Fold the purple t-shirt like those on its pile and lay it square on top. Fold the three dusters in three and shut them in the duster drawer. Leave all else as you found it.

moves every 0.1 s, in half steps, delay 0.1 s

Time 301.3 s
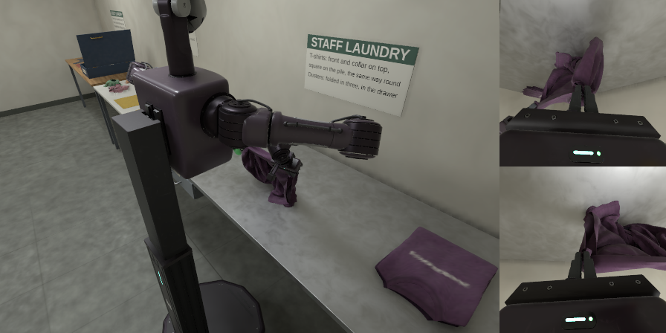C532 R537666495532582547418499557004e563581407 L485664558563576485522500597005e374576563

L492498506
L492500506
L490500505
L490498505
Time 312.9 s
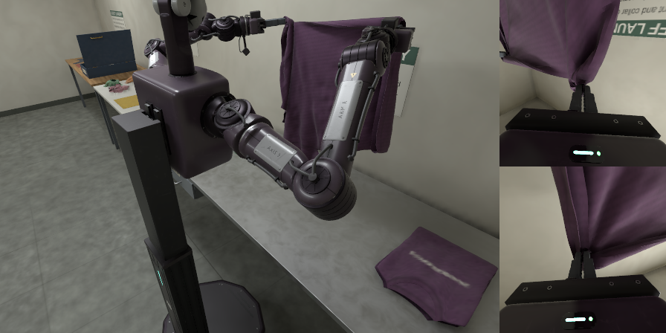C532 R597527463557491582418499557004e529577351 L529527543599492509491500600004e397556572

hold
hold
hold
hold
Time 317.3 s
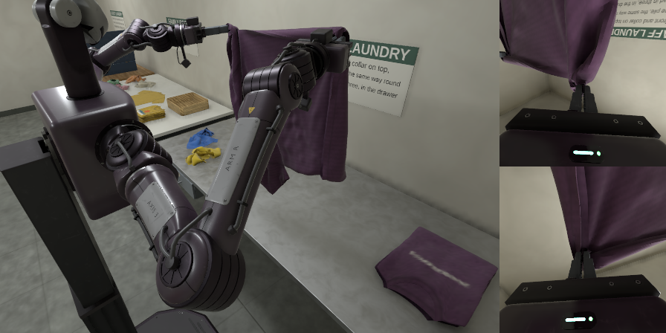C532 R545527420556490582418499557004e480577310 L477527499599492509491500600004e348556530

B440500500
B446500500
B453500500
B460500500
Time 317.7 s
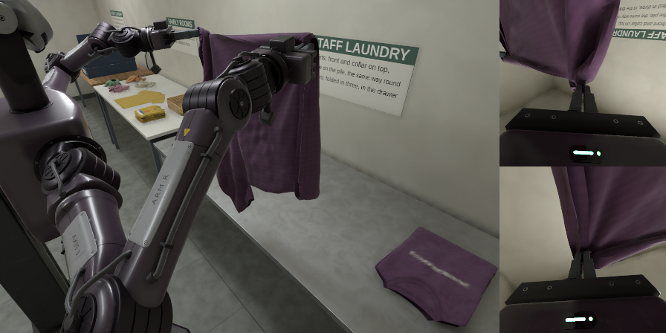C532 R526527404556490582418499557004e460576294 L458527482599492509491500600004e327556513

B468500501
B476500501
B485500500
hold
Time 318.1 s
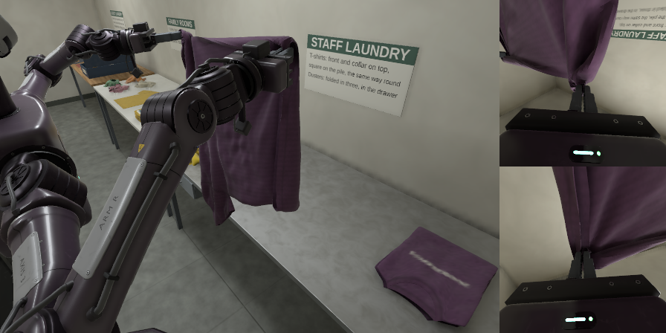C532 R516527395556490582417499556004e449576284 L448527474599492510490500600004e316556504

hold
hold
hold
hold
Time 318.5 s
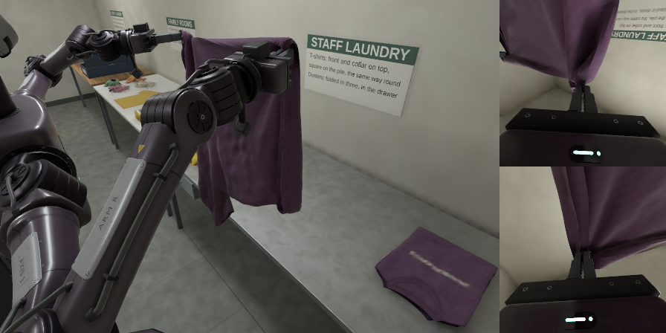C532 R517528396556491582418499557004e448576283 L449528475599492509491500600004e315556503

hold
hold
hold
hold
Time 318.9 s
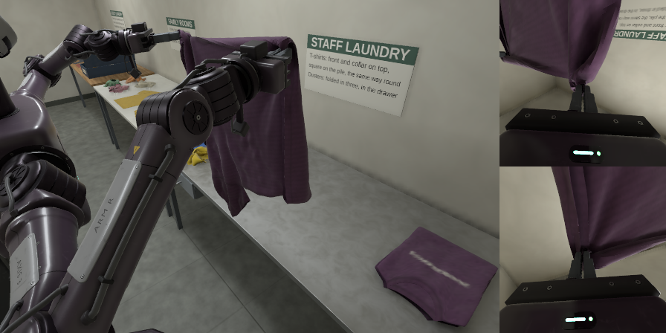C532 R515527395556490582418499557004e448577283 L447527474599492509490500600004e315556503

R500506503 L500508503
R505542504495500503500 L502542507500500506500
R509580505489500506500 L506580511498500511500
R512596508488500508500 L509596511497500513500
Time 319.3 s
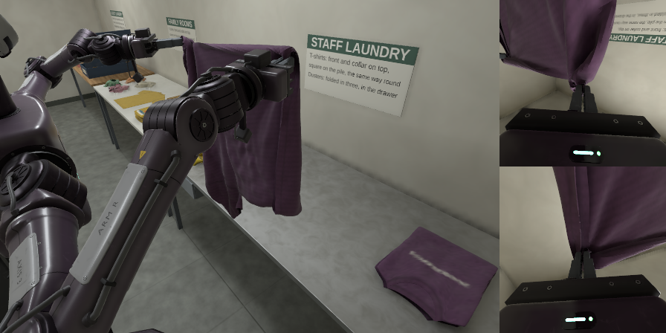C532 R517534396556494582418499557004e447577282 L449534475599495509491499600004e314557503

R513600509488502508500 L510600513498500514500
R513600509488502508500 L510600513498500514500e496518502
R513600509486500507500 L511600515498500514500
R512598508486500507500e500500500 L510600513498500514500
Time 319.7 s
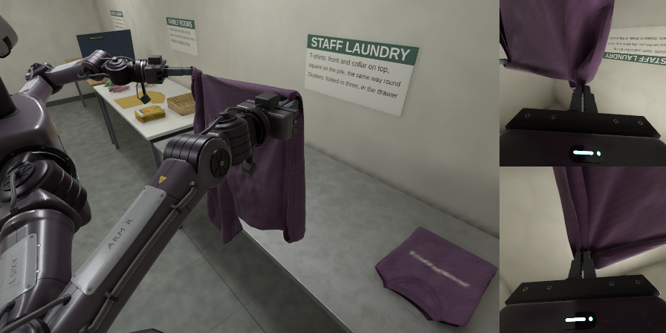C532 R521556398557505582418500557004e443578280 L452556478599506509491500600004e314563503

R513598506487502510500e506500502 L510600513498500514500
R515600507487502510500e512494508 L510598513498500514500
R513602509488500508500e516492512 L510600513498500514500
R515600507488500508500 L510600513498500514500
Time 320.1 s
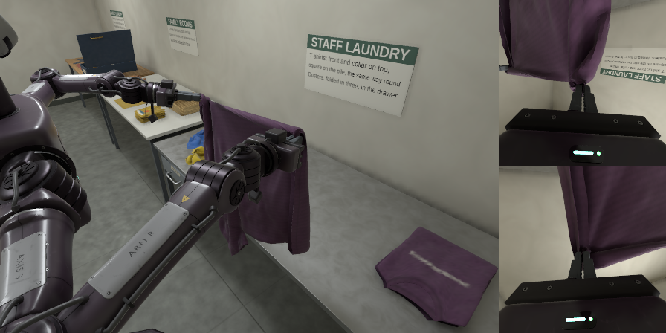C532 R524579400556518581418500557004e443577280 L455579481598518508491500600004e315567504

R512600505487502510500 L508600512497500516500
R498598496485502508500 L499598504498498517500
R483600486484500510500 L485600495497498519500
R477598480485500511500 L478600492497496519500e512512505
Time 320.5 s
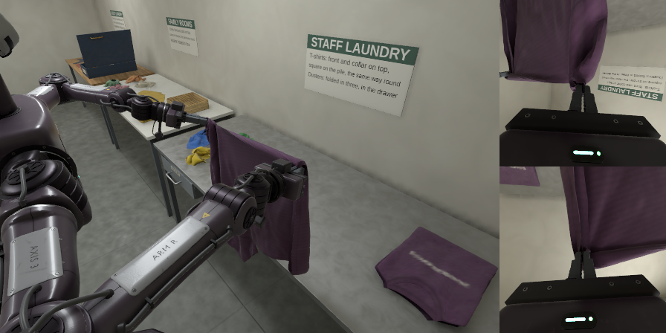C532 R526602400555530578418500557004e446575282 L457602483595530508491500600004e319572505

R476596482484500510500 L477598490497496519500
R479598482482502511500 L479598490497496519500
R480600483482502511500 L482602493497496519500
R480600483485500511500 L482600493497496519500e526516504
